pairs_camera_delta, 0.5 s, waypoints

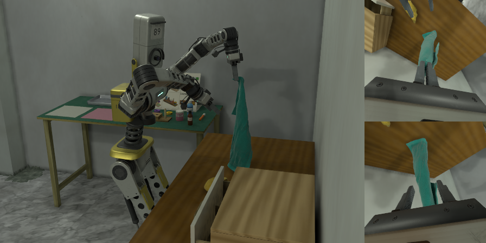R 148 -54 1907, 63 56 54, -48 -26 84, 57. L 256 -207 1924, 18 96 22, -3 -22 98, 6. Base. Camera 1679, -2 -95 -32

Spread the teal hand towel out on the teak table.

R: position x=+32 y=-33 z=+75 rotation rx=+0.8 ry=+10.5 rz=+2.9 | L: position x=+0 y=+0 z=+0 rotation rx=-0.1 ry=+0.0 rz=+0.0 grip=+2 | base forward=+0 left=+0 turn_left=+0.0
